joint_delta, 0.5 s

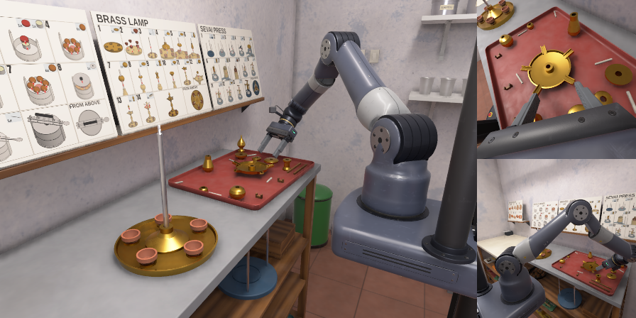R joints 44 62 62 41 80 51, 526 -251 64, 25 65 -72, 94 -35 1, 73. Torso joints 479. Base. Camera 1 829 427, 49 -81 -31, -85 -52 0

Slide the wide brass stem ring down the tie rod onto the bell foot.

R548571353487566538500
